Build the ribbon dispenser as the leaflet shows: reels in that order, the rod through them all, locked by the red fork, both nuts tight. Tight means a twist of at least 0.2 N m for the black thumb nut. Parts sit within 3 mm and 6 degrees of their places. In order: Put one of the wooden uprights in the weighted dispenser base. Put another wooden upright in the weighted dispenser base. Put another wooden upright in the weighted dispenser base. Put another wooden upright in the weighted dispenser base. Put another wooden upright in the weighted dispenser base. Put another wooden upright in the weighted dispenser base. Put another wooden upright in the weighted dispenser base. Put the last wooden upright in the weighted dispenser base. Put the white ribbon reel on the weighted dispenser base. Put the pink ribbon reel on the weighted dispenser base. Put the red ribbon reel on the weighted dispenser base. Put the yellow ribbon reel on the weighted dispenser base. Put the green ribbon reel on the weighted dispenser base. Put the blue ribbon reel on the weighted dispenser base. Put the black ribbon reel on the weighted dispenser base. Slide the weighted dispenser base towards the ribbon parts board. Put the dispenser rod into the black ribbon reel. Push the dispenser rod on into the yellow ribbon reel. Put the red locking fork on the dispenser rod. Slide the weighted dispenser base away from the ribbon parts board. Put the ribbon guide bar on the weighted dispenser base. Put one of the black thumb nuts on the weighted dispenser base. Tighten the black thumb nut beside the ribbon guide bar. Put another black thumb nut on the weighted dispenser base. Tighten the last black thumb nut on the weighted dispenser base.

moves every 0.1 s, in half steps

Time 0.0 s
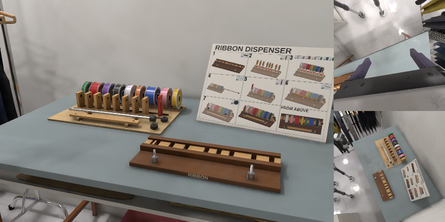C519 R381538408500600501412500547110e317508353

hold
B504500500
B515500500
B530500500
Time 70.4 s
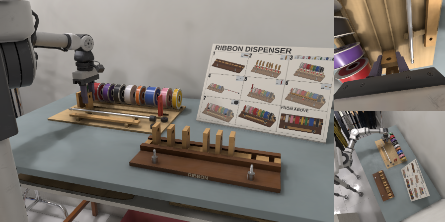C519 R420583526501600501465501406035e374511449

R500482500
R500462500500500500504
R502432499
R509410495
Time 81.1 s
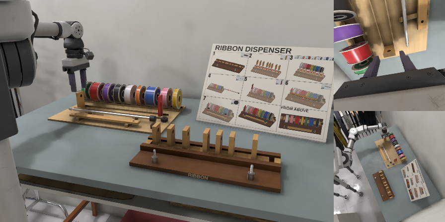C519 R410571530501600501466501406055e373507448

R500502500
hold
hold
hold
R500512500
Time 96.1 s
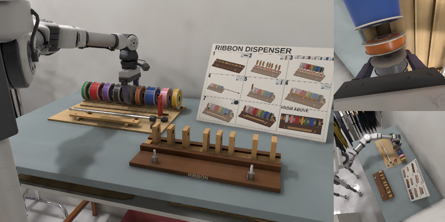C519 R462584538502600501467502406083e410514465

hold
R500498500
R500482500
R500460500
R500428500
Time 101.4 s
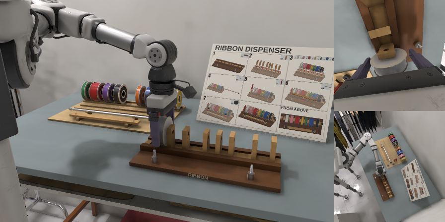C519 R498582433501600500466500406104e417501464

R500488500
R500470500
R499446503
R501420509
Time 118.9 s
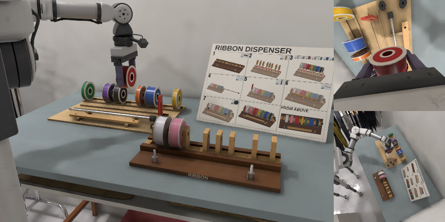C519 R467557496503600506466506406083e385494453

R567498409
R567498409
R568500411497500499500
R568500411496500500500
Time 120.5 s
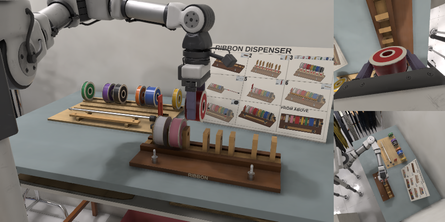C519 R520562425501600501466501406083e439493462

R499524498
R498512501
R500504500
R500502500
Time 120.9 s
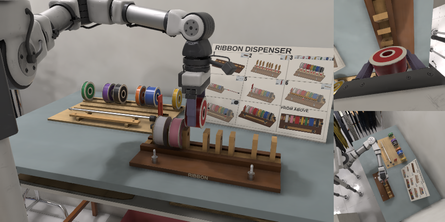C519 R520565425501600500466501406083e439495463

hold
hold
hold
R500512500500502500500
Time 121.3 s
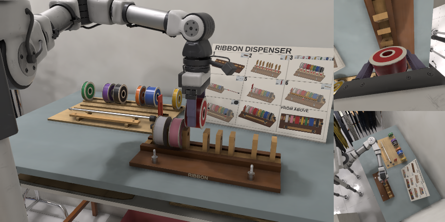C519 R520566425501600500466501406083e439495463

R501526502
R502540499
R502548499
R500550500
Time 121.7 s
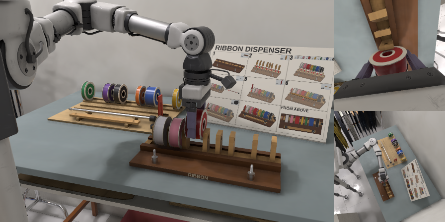C519 R520575425501600500466501406083e441499463

R498546501
R499536498
R499524498
hold
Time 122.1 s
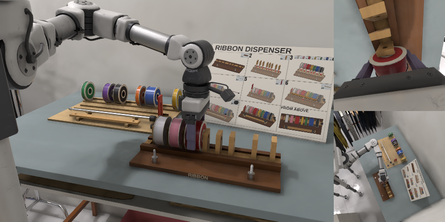C519 R520581425501600500466501406083e442503464

R500502500
hold
hold
R500500500
hold
hold
hold
R500500500500500500521
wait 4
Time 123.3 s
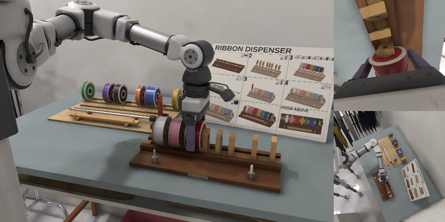C519 R520581425501600500466501406104e442503464

hold
R500494500
R500478500
R501456502
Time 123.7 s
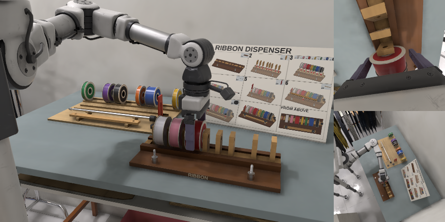C519 R520579425501600500466501406104e441502464

R499428505
R492416518501500502500
R481426546
R472448575502500499500
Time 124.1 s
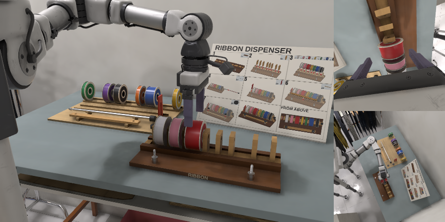C519 R518564429501600501465501406104e436494463

R465476595503500498500
R462494601506500499500
R462502606506498499500
R464502605506498499500
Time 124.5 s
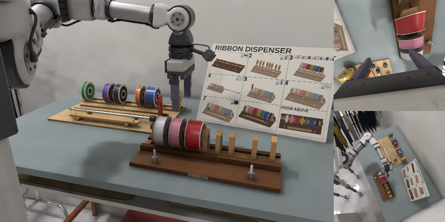C519 R511561450503600504466505406104e421493463

R469502606506500499500
R475500607506500499500
R480500609506500499500
R485500609506500499500
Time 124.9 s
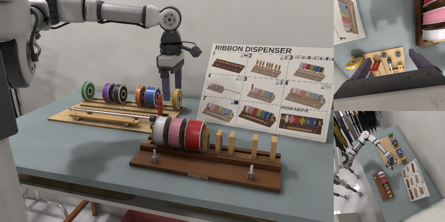C519 R505560474504600508466509406104e414495463

R492502609505500497500
R499502609505500497500
R509500611506500499500
R518500610506498499500
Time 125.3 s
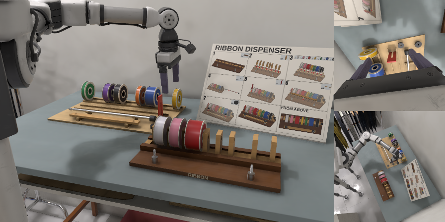C519 R504560497505599512466513407104e416498464

R523502607506498499500
R525508599506500499500
R524520581506500499500
R519530556
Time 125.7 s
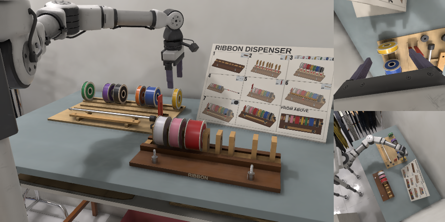C519 R509562518506599515467516407104e428503465

R511532526503500498500
R504528507
R502518499
R502510499
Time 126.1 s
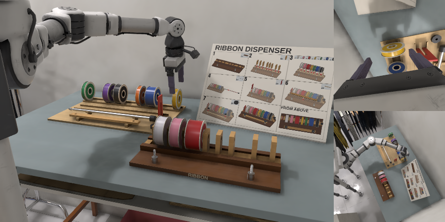C519 R510568522507598516467518407104e430506466

hold
R499502498
hold
R500500500
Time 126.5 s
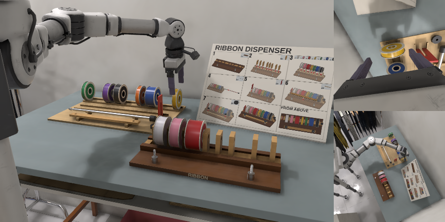C519 R510569522507598516467518407104e429507466

hold
hold
R498510492498500501500
R497522488496502500500
R498534492
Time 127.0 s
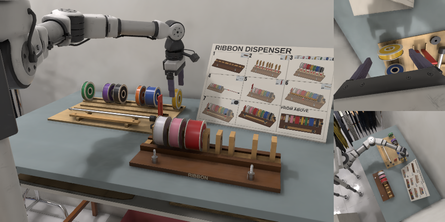C519 R510572520507599515466516407104e429508466

R500542500
R503544505
R504542507
R503538505
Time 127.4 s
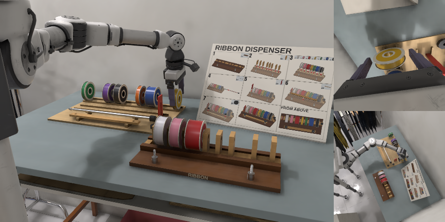C519 R510581521507599514467516407104e430512466

R502530503
R501518502
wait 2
R500498500500500500474
hold
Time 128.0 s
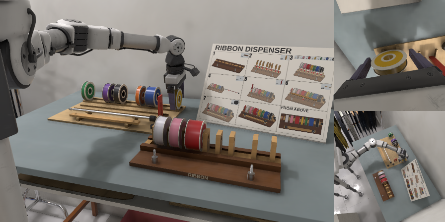C519 R510584522507599514467516407104e431515466

hold
hold
hold
hold
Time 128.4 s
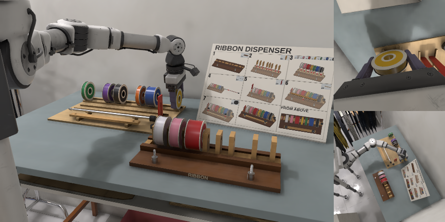C519 R510584522507599514467516407082e431515466

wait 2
R500498500
R500482500
R500460500
R500430500
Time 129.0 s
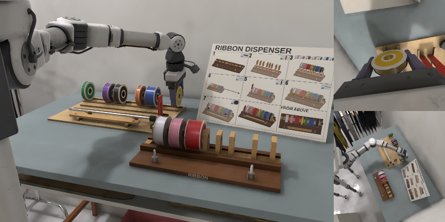C519 R510580522507599514467516407082e431513466

R499408498
R494398485
R489404465
R479436436498498501500
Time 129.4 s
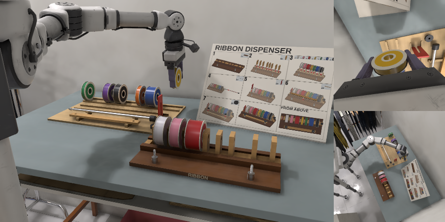C519 R509560518507599515466516407082e427502465

R472472410497498502500
R475494394494500501500
R481500388492500502500e454488492
R490500388e466494494
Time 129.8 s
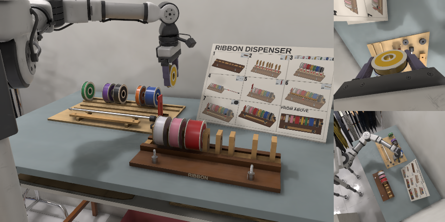C519 R504556497506599512467513407082e415496463

R500500386495500503500e484492496
R510502387494502501500e498488497
R520502388494500501500
R528500391494500501500
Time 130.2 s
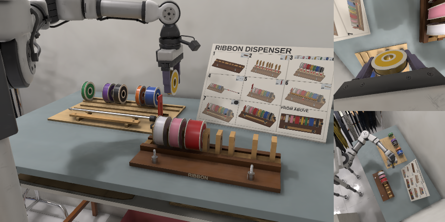C519 R506557473504600509466510406082e414494462

R536500391494500501500
R542500394494500501500
R547500398495500503500
R550500399495500503500
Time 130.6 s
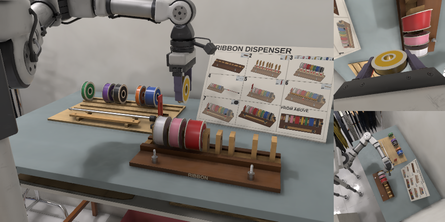C519 R514557450503600505466505406082e425492463

R552500400496502500500
R556500402496502500500
R555502405494500501500
R547516422
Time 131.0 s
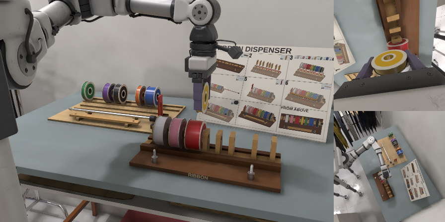C519 R524557431501600502465502406082e442491461

R536530442
R518534468498500501500
R506532490
R500524500
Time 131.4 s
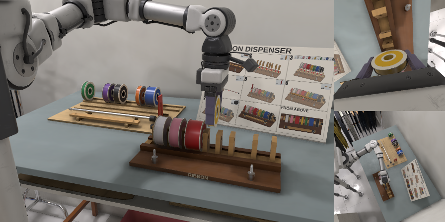C519 R531563421500600500466500406082e451494460

R500512500
R500504500
hold
hold
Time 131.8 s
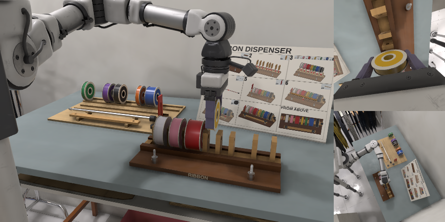C519 R531565421501600500466500406082e451495460

R500514500
R500528500499500498500
R500540500
R500546500
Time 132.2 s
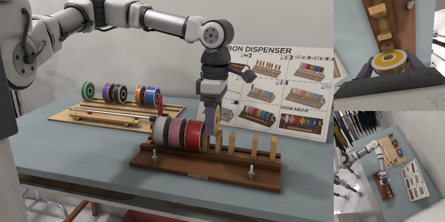C519 R531569421501600499466500406082e451497461

R500550500
R500546500
R499536498
R500524500
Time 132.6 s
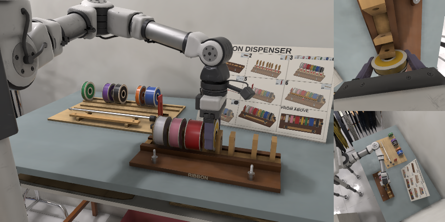C519 R531580421501600499466500406082e453502461

R500512500
R500504500
hold
hold
R500500500
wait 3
R500500500500500500521
hold
hold
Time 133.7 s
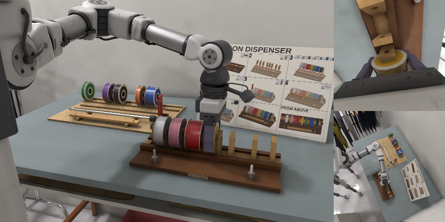C519 R531581421501600499466500406082e453502461

hold
hold
hold
R500494500
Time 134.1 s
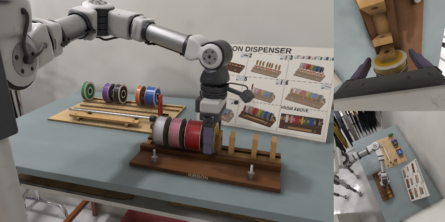C519 R531581421501600499466500406103e453502461

R500478500
R499454503
R496424505
R483412519502500499500
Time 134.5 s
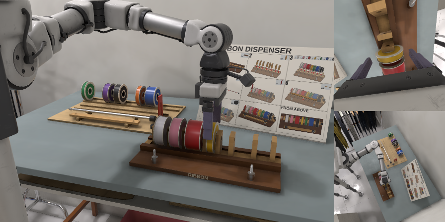C519 R530569422502600500466500406103e451498461

R460428547
R441456569503500501500
R430482583
R425496586502500499500
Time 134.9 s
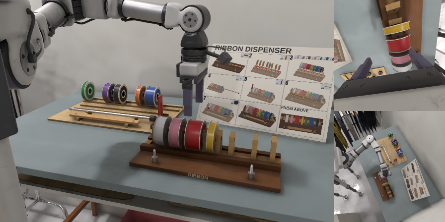C519 R517561437502600501466502406103e434492462

R425500586502500499500
R425500586503500501500
R425500586503500501500
R425502586503500498500
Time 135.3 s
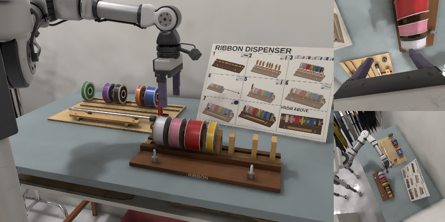C519 R503561453503600503465504406103e413493462

R425502586
R425500586503500501500
R424500588503498501500
R426500587504498500500
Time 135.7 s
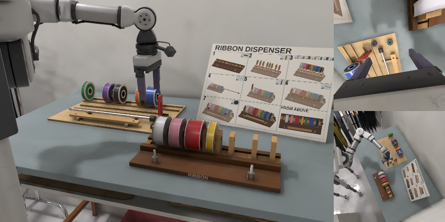C519 R487561471504600505466506406103e396494458

R425500586
R425502586e447518480
R425502586502500499500
R425500586504500500500
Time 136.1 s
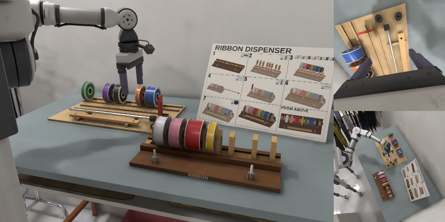C519 R469561492505600507466508406103e385498454

R425500586504500500500
R425502586
R425502586502500499500
R425500586504500500500
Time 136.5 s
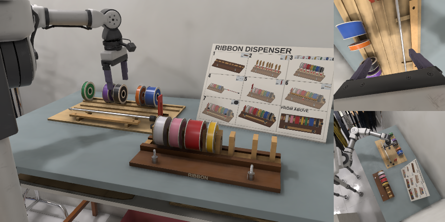C519 R453561511505599509466510407103e379500451

R425500586
R425500586
R425502586504500500500
R425502586
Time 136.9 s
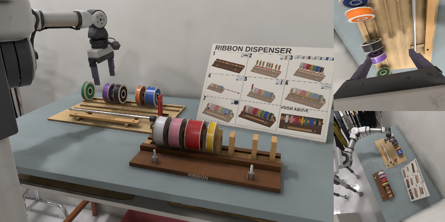C519 R436561529506599512466513407103e379503451

R425500586
R428500586503498498500
R428500586
R430504583504500500500
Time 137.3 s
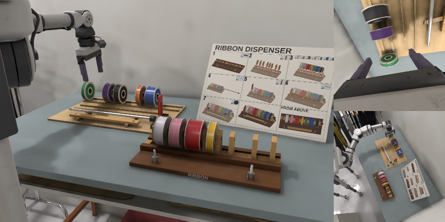C519 R422561545507599513467514407103e384507455

R439514573
R456526556
R479532528
R496530509
